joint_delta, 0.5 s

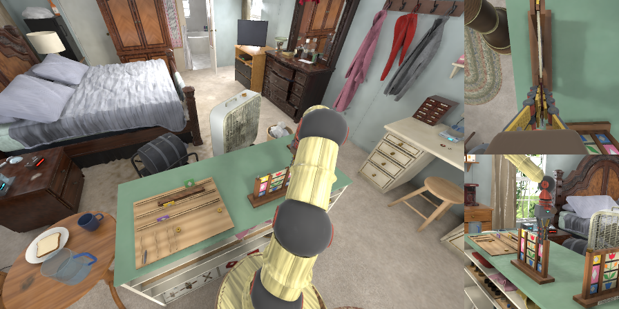R joints 60 23 28 75 0 53 -135, 351 -562 203, -1 1 -100, 97 -26 -1, 3. Torso joints 297. Base. Camera 40 134 954, 56 -45 -69, -63 -78 0

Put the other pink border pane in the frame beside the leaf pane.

R501519513498501468499497 B500500500
